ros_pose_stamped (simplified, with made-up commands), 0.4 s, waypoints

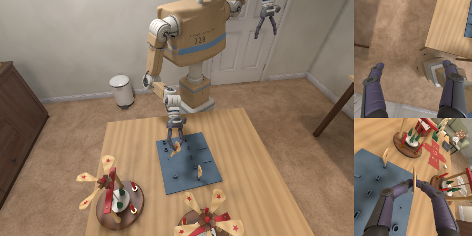R 445 -512 173, 67 -46 -58, -20 -87 46, 0, tips 0 -6 145, 0 8 146. L 290 302 459, 33 -11 -94, -23 -97 3, 126, tips 0 75 146, 0 -74 147. Base. Camera 882 -809 920, -57 40 -71, 61 80 -3
right_pose: {position: {x: 0.4455, y: -0.5125, z: 0.1732}, orientation: {x: 0.889, y: 0.000, z: 0.379, w: 0.257}}
right_gripper: {position: 0.0000}
right_thumb: {thumb_x: 0.0000, thumb_y: -0.0060, thumb_z: 0.1454}
right_index: {index_x: 0.0000, index_y: 0.0076, index_z: 0.1462}
left_pose: {position: {x: 0.2899, y: 0.3015, z: 0.4590}, orientation: {x: 0.978, y: -0.112, z: 0.173, w: 0.036}}
left_gripper: {position: 0.1261}
left_thumb: {thumb_x: 0.0000, thumb_y: 0.0746, thumb_z: 0.1460}
left_index: {index_x: 0.0000, index_y: -0.0741, index_z: 0.1465}
base: {forward: 0.0000, left: 0.0000, turn_left: 0.000}

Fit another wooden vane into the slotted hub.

right_pose: {position: {x: 0.4240, y: -0.6084, z: 0.2215}, orientation: {x: 0.866, y: 0.169, z: 0.286, w: 0.373}}
right_thumb: {thumb_x: 0.0000, thumb_y: 0.0086, thumb_z: 0.1375}
right_index: {index_x: 0.0000, index_y: -0.0153, index_z: 0.1339}
left_pose: {position: {x: 0.2900, y: 0.3009, z: 0.4591}, orientation: {x: 0.978, y: -0.112, z: 0.173, w: 0.036}}
base: {forward: 0.0001, left: 0.0001, turn_left: 0.000}
